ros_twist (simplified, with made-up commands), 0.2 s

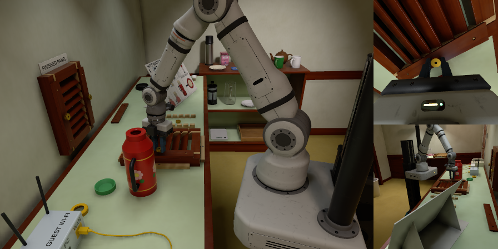R 509 -80 873, 0 0 -100, -98 18 0, 25. Base. Camera 107 694 1401, 31 -84 -44, -94 -33 -3

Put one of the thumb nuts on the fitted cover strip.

twist: {linear: {x: 0.001, y: 0.000, z: -0.017}, angular: {x: 0.00, y: 0.00, z: -0.17}}
gripper: {position: 0.000}
cmd_vel: {linear: {x: 0.000, y: 0.000}, angular: {z: 0.00}}
